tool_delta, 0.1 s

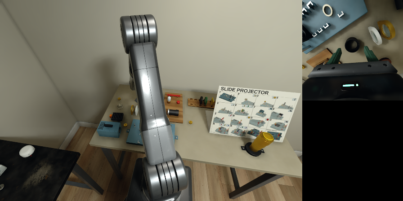R -20 689 614, 0 100 -1, -82 1 57, 72. Base. Camera 751, 0 70 71, 100 0 0

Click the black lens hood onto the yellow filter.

R501499505 B500500500
